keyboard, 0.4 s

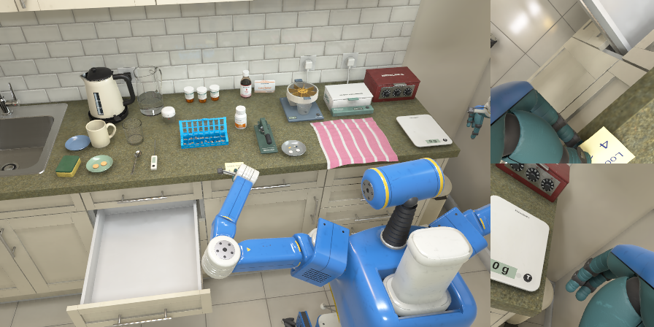R 879 917 1221, 0 100 0, 28 0 96, 60, tips 15 9 125, 22 84 126, 4 84 125. L -36 1068 1133, -15 21 97, -3 -98 20, 0, tips 15 -38 126, 17 -51 125, 7 -44 71. Base. Camera 1364, 0 67 75, 100 0 0

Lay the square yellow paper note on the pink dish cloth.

L> d7 r27 s3 middle 0 0 -3
